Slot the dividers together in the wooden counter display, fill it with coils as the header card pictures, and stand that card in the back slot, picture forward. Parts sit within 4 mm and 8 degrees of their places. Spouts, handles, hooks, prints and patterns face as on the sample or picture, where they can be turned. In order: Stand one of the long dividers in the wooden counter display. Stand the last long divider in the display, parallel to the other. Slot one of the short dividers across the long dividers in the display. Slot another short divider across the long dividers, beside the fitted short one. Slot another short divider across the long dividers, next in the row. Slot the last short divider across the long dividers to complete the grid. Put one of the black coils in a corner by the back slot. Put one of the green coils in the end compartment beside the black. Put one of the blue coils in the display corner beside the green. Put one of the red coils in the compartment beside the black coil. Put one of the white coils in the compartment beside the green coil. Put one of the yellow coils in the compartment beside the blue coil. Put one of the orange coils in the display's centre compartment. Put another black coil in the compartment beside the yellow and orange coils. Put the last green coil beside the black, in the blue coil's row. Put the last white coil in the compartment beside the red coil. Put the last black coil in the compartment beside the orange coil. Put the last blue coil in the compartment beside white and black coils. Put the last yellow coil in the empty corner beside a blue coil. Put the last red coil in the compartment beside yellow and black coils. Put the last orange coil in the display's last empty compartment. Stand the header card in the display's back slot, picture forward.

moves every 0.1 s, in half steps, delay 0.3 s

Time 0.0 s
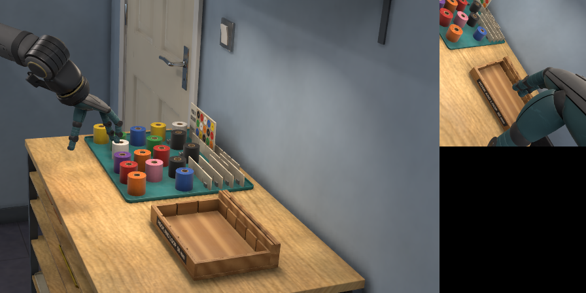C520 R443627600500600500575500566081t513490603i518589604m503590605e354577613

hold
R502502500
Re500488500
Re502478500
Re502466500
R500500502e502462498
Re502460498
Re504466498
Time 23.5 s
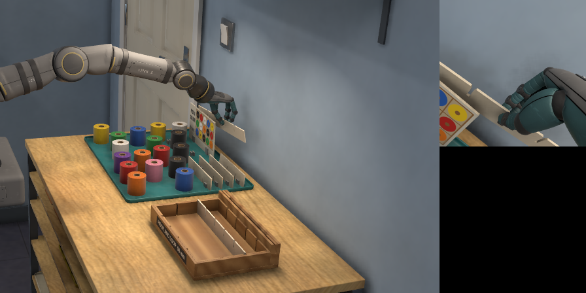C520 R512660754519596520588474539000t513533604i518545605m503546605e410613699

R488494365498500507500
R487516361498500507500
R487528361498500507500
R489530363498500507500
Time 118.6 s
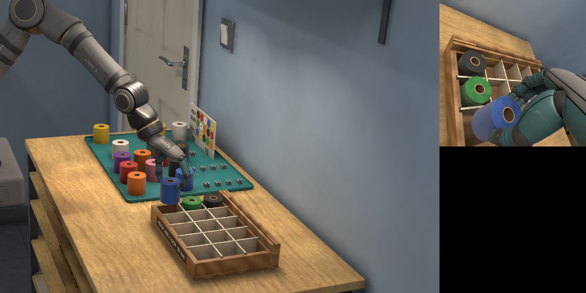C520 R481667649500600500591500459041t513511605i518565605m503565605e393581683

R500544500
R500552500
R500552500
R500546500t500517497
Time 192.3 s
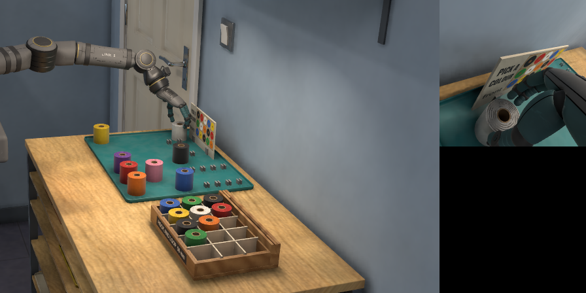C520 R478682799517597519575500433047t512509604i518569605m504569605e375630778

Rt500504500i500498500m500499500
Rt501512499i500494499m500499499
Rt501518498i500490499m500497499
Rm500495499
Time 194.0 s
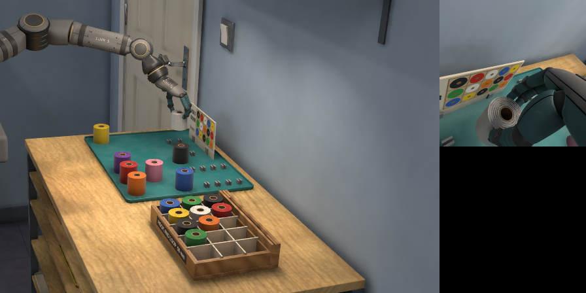C520 R478665771516597520578500437042t513511604i518566605m503565605e371610776

R501496368500494500500
R501494368500494500500
R502494370500494500500
R503494382500494500500e525480432
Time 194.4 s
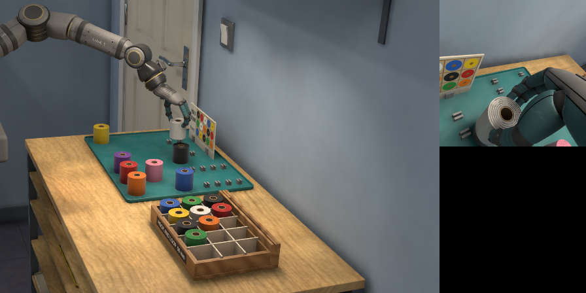C520 R478665752516597521580500440042t513511604i518566605m503565605e373603770

R501496403
R501496434500496500500
R500498465
R501498487
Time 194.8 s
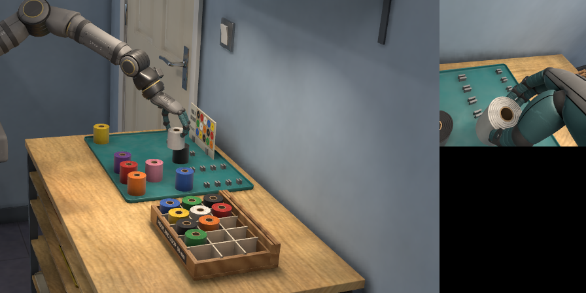C520 R479664730515597521582500443042t512511604i518566605m503565605e378597758

hold
hold
hold
B500498500
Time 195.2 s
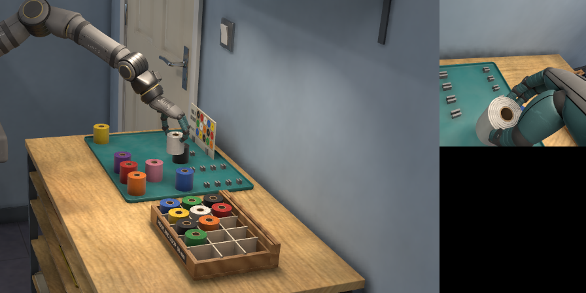C520 R479664722514597521583500444042t512511604i518566605m503565605e379597753

B500491500
B500480500
B500469500
B500460499
B500451499
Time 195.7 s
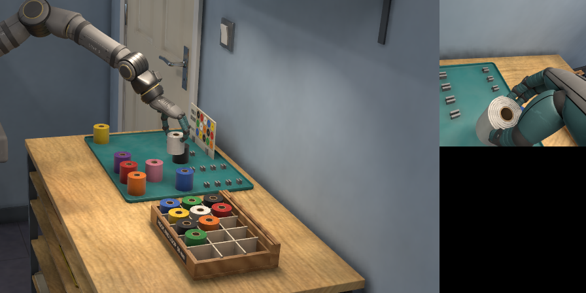C520 R479664720515597521583500444042t512511604i518566605m503565605e381597750

B500444499
B500437500
B500432499
B500429499
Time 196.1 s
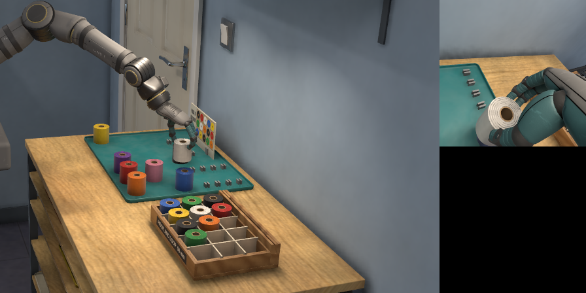C520 R485664707515597521583500444042t512511604i518566605m503565605e386597737

B500428499
B500428499
B500430499
B501433499
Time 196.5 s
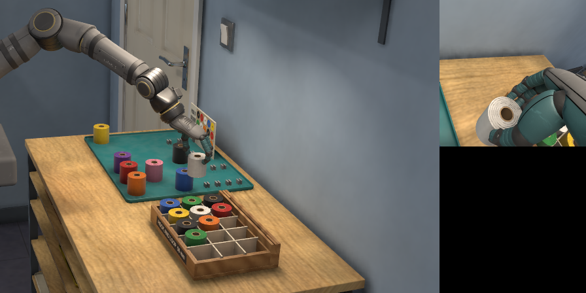C520 R498664678515597521583500444042t512511604i518566605m503565605e400597706

B501438499
B500445499
B500453500
B500462500
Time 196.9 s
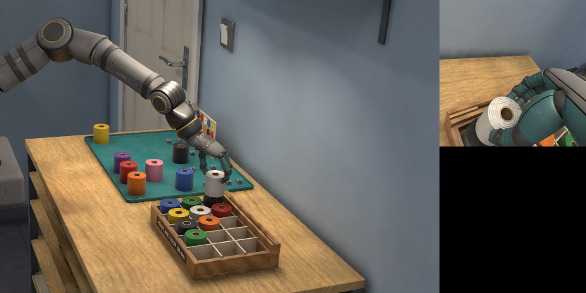C520 R508664654515597521583500444042t512511604i518566605m503565605e408597686

B500471500
B500481499
hold
hold
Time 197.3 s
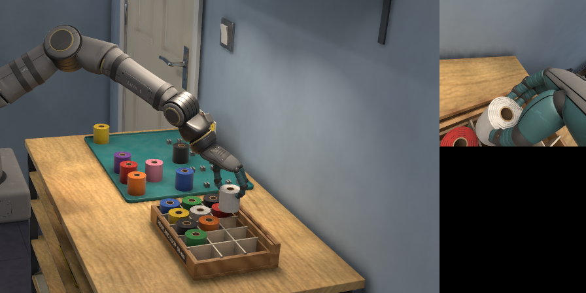C520 R516664634515597521582500443042t512511604i518566605m503565605e418597665

hold
hold
hold
R496514509500498500500
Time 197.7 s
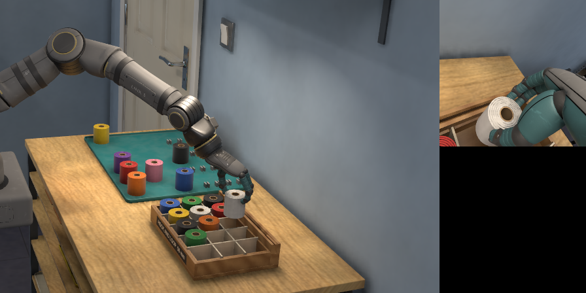C520 R518664631515597521582500443042t512511604i518566605m503565605e418597663

R495526520
R495532520
R497528513
R499526504t499517497
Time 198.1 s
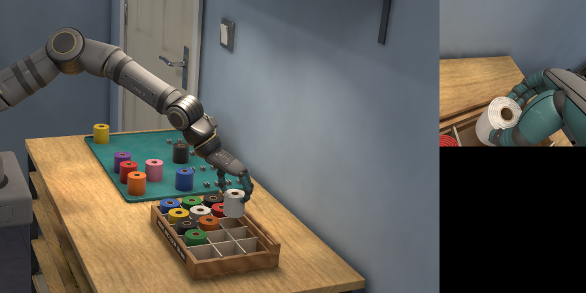C520 R517664631515597521582500443042t512511604i518566605m503565605e418597663

R500528500
R500538500
R500546500
R500548498
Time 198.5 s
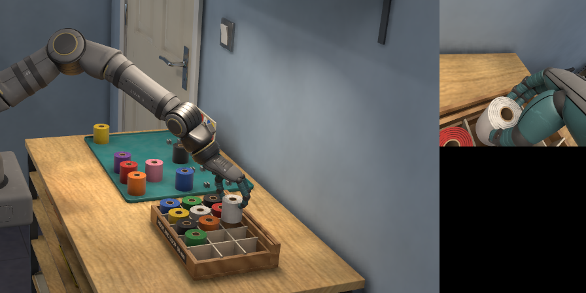C520 R517669634515597521583500444042t512511604i518566605m503565605e419597664

R500546498t502517497
R500532500
hold
R500504500
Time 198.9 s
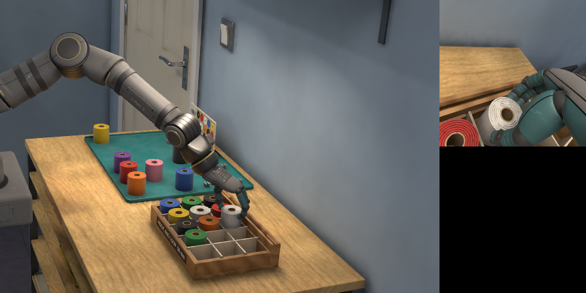C520 R517677634514597521583500444042t511511604i518566605m503566605e421600663

hold
hold
hold
hold
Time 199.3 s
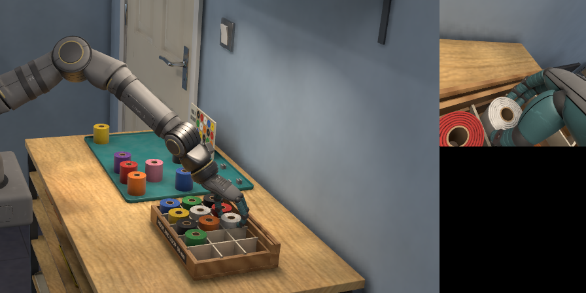C520 R517680634515597521583500444042t511511604i518566605m503566605e422601662

R500500500
R500500502
Rt503517497
hold
R500500500
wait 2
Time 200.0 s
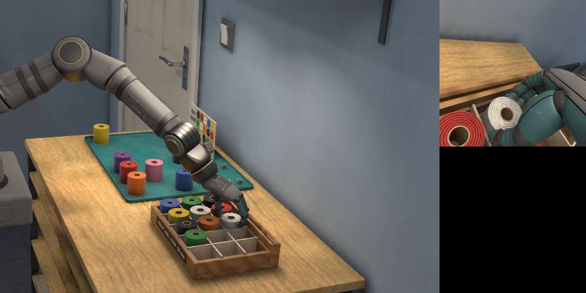C520 R517680634515597521583500444042t512511604i518566605m503565605e421601662

Rt500509499i500494499m500497499
R500498500t499500500i500499500m500499500
Rt500499500i500501500m500501500
Rt500499500i500502500m500502500
Rt500499500i500503500m500503500
Rt500498500i500503500m500503500
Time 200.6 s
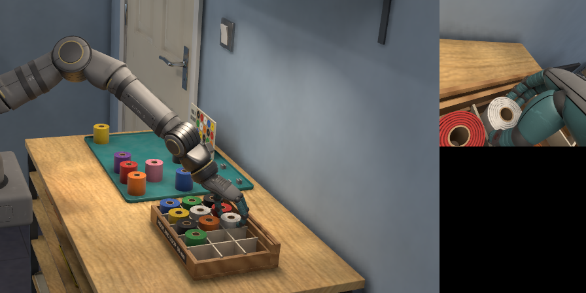C520 R517680634514597521583500444045t512509604i518567605m503566605e421601662

Rt500497500i500503500m500503500
Rt500499500m500503500
R500484500
R499458502
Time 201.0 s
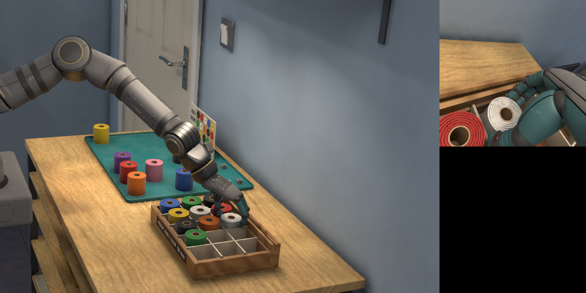C520 R517680634514597521583500444050t512507604i518570605m503569605e421601662

R492442527498494500500t500497500i500504500m500504500
R481446565496488501500
R472462602494482501500
R465480624492478502500e450480562
R461494633492476502500
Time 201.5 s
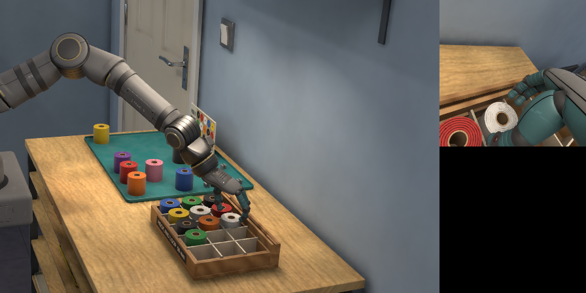C520 R516675635514597521583500445053t512506604i518572605m503572605e420599663

R460502636490476502500
R460504636490476502500
R460504636490476502500
R462502635492476502500
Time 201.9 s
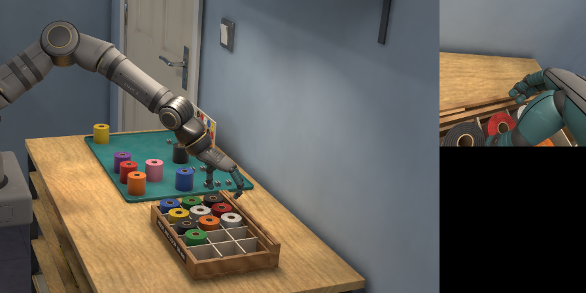C520 R511670654511598519589498455058t512504604i518575605m503575605e412595673

R462502635493474504500
R462502635493474504500
R460502636492476502500e455526550
R460502636492476502500e457532550
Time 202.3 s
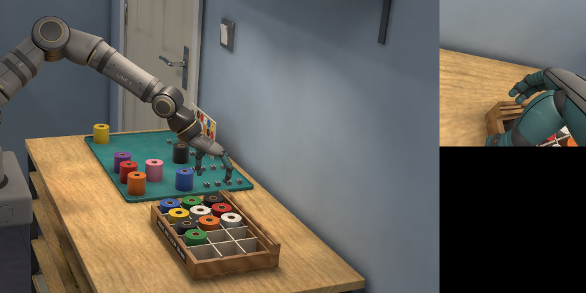C520 R504671677508599515595497468058t512504604i518575605m503575605e403595682

R460502636492476502500
R462502635492476502500
R462502635492476502500
R460502636492476502500
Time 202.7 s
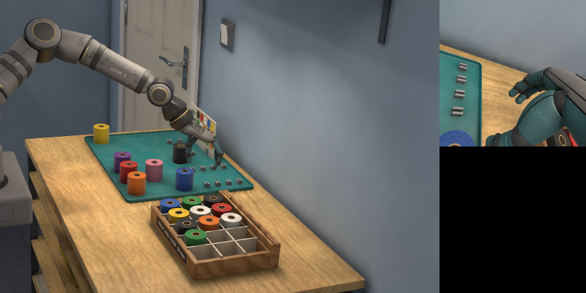C520 R496672702504599510599497484058t512504604i518575605m503575605e394600692

R459502634492474502500
R461502633492474502500
R461502633492474502500
R466510618492480502500
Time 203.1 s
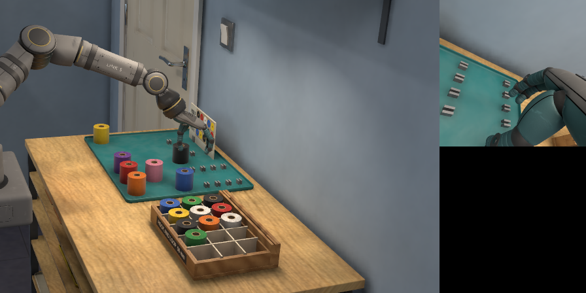C520 R490672723502600506600498496058t512504604i518575605m503575605e391605697

R474524587494484501500
R484530551
R493520522
R498508507
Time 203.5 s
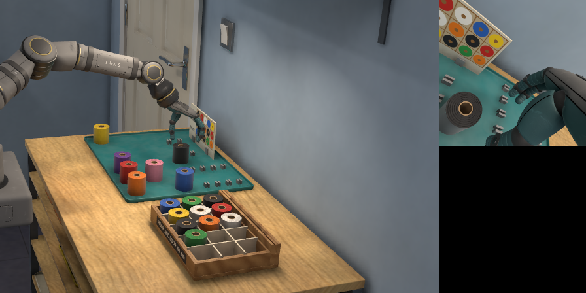C520 R484673745501600501599499510058t512504604i518575605m503575605e391612700

hold
hold
hold
hold
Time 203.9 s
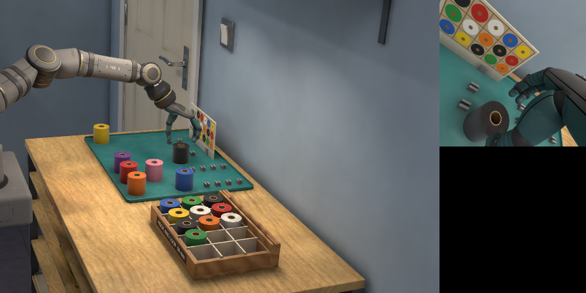C520 R481677752500600500599500514058t512504604i518575605m503575605e392617701

hold
R503498497
hold
hold
R501498498
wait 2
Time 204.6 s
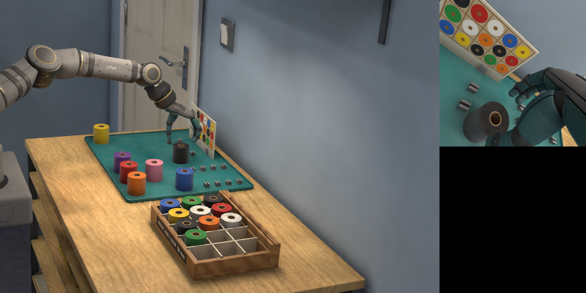C520 R482676752500600500599500514058t512504604i518575605m503575605e392617701

R500512498
R498526500t500504500i500496500m500497500
R498536500t500506500i500494500m500495500
R500536500t500506500i500494500
R501524498500498500500t500505500i500495500m500495500
Rt500505500i500495500m500495500
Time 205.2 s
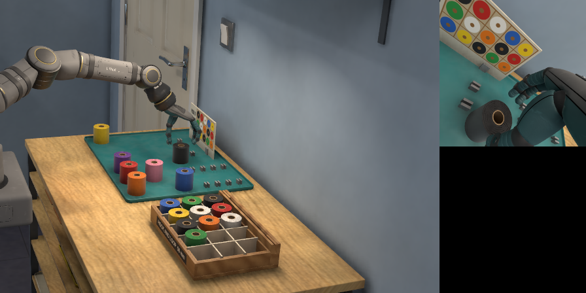C520 R481680752500600500599500514052t512507604i518571605m503572605e392619701

Rt500499500i500495500m500495500
Ri499500500m500495500
Rt501504500i500499500m501500500
Rt501512499i500495499m501499499
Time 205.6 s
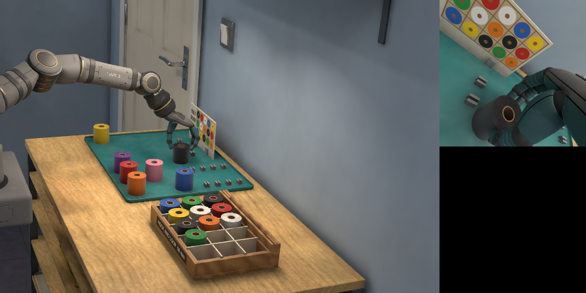C520 R482683752500600500599500515044t512510604i518567605m503567605e393620701

Rt501518498i500490499m500497499
Rt501517498m500495499
Rt501517498i499488499m500493499
R501494498t501517497
R501474496e497494503
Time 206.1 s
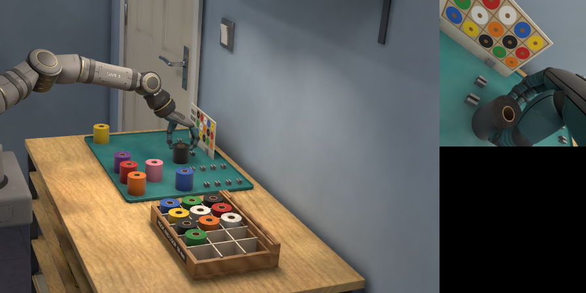C520 R482683752500600500599500515042t513512604i518567605m503567605e393620701

R503446489
R508424465500502500500
R515416435500506500500
R520434400500508500500
R523458379500508500500
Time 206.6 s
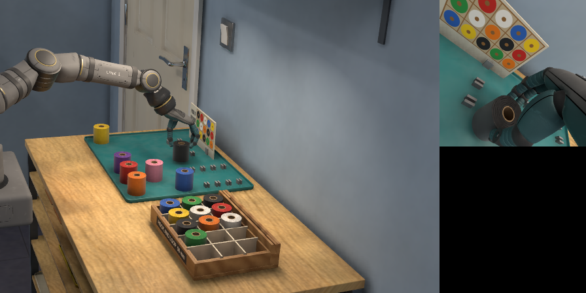C520 R482680751500600500599500515041t513512604i518566606m503566605e392619701

R526480366500508500500
R528488363500508502500
R530490363498510500500e510450467
R530490363498510500500e514456464
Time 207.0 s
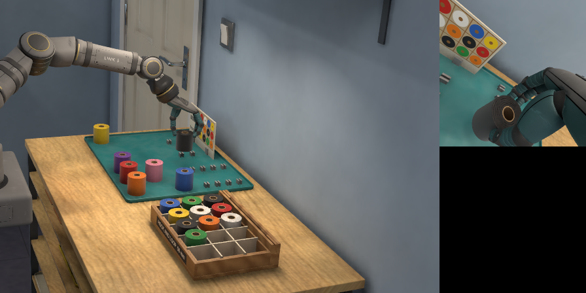C520 R485668738500600500599500512041t513512604i518566606m503566605e389607699

R530490363498510500500e517458461
R530488363500510500500e524458455
R530488363500508500500e527460452
R528490363500508500500
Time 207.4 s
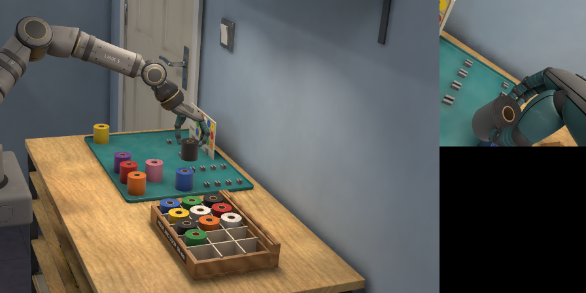C520 R489666715500600500600500507041t513512604i518566606m503566605e390597693

R528490363500508500500
R528490363500510500500
R528488363500510500500
R528488363498510500500
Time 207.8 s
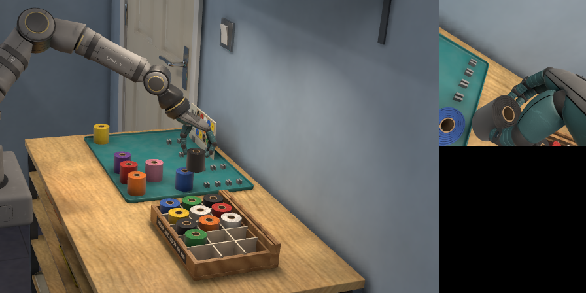C520 R494665692500600500600500502041t513512604i518566606m503566605e395590685

R530488363498510500500
R530490363500508500500e538496445
R530490365500508500500
R528490363500508500500
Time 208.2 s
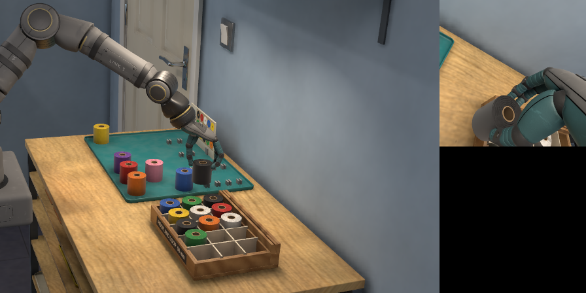C520 R499663669500600500600500496041t513512604i518566606m503566605e400586675

R528490365500510500500
R528490365500510500500
R528496365500510500500
R526506374500508500500
